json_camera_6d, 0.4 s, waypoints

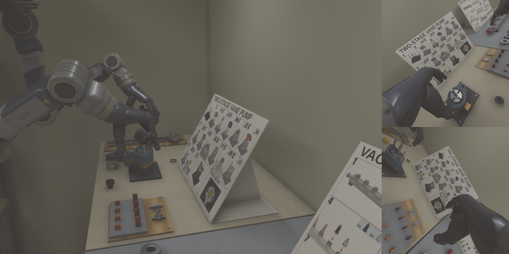R -116 62 741, 28 94 22, 70 -35 63, 50, tips 15 2 124, 15 91 126, 6 43 75, -10 40 66, -21 39 60. L -179 -14 1085, -4 100 4, -97 -5 23, 81, tips 15 1 124, 24 -95 126, 7 -95 126, -10 -40 66, -22 -39 60. Base. Camera 1308, -2 -96 -27
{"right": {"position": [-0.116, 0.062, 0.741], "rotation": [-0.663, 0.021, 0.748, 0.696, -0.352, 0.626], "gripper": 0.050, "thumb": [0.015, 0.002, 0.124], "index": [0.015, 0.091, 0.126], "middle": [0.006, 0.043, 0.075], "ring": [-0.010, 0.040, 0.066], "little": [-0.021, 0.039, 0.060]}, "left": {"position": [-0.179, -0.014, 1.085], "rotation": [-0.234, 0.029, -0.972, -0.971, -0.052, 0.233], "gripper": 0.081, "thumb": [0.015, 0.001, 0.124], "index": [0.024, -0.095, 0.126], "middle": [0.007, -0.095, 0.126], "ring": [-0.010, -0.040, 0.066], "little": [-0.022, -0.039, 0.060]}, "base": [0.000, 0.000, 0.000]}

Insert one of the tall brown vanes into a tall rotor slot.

{"right": {"position": [-0.127, 0.083, 0.734], "rotation": [-0.842, 0.353, 0.408, 0.242, -0.429, 0.870], "gripper": 0.034, "thumb": [0.015, 0.014, 0.124], "index": [0.015, 0.079, 0.125], "middle": [0.006, 0.043, 0.075], "ring": [-0.010, 0.040, 0.067], "little": [-0.021, 0.039, 0.059]}, "left": {"position": [-0.230, -0.046, 1.155], "rotation": [-0.071, 0.113, -0.991, -0.997, -0.014, 0.070], "gripper": 0.081, "thumb": [0.015, 0.002, 0.124], "index": [0.024, -0.095, 0.126], "middle": [0.007, -0.095, 0.126], "ring": [-0.010, -0.040, 0.066], "little": [-0.021, -0.039, 0.059]}, "base": [0.000, 0.000, 0.000]}
